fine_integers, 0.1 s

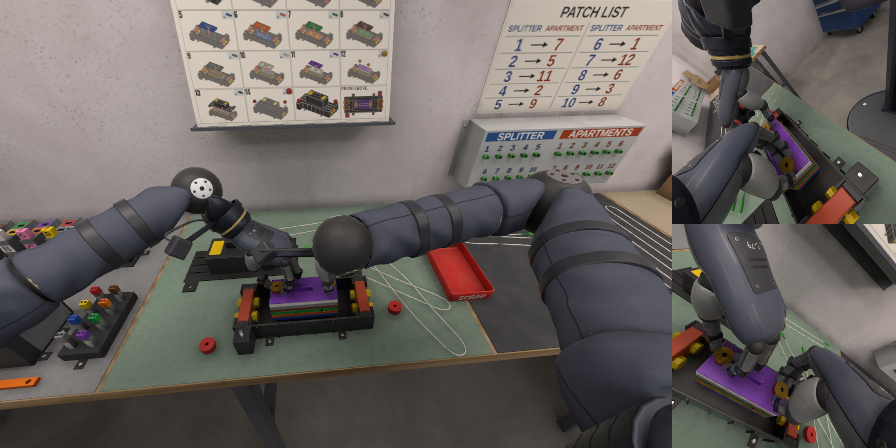R 460 -137 97, 0 0 -100, 96 -29 0, 17, tips 16 31 124, 24 62 125, 6 63 125, -10 40 64, -21 40 58. L 489 -39 97, 0 0 -100, 46 89 0, 16, tips 14 -32 124, 24 -65 125, 6 -62 125, -10 -40 65, -21 -39 59. Base. Head -20 39. Camera 131 -30 519, 73 -27 -63, -35 -94 0
45961,-13717,9664,-25253,-18634,-53,1653,1646,3127,12413,2368,6244,12546,589,6316,12519,-1016,4042,6370,-2146,3958,5751,48868,-3944,9683,-7389,-30495,-53,1648,1412,-3213,12383,2394,-6486,12491,590,-6237,12484,-993,-4028,6490,-2121,-3911,5857,0,0,0,-3565,6749

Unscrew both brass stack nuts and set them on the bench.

45939,-13815,9749,-20719,-23562,-39,86,1646,5127,11713,2168,5244,12145,589,5516,12119,-1016,4042,6070,-2048,4018,5583,48802,-3918,9668,-615,-31449,-24,72,1690,-5252,11662,2223,-5402,12242,590,-5237,12084,-993,-4028,6190,-2075,-3909,5664,2,0,-1,-3562,6749
